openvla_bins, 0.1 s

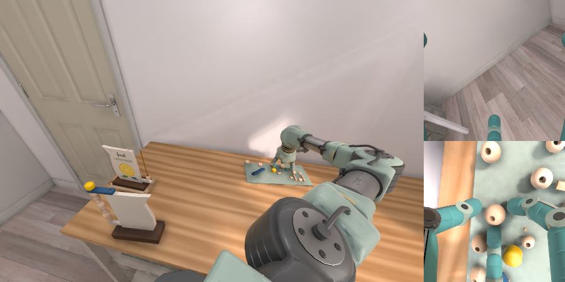R 365 128 839, 15 63 76, -41 74 -53, 33, tips 0 -24 147, 21 12 147, -22 12 146. L -569 275 -171, -83 -6 56, 51 -50 70, 142, tips 0 82 147, 71 -41 147, -71 -41 147. Base. Head -56 33. Camera 1372, 0 -84 -54

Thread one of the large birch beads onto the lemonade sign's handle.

128 128 128 128 128 128 60 128 128 128 128 128 128 128 128 128 128 128 128 128 128 128 255 128 128 128 128 128 128 128 128 128 128 128 128 128 128
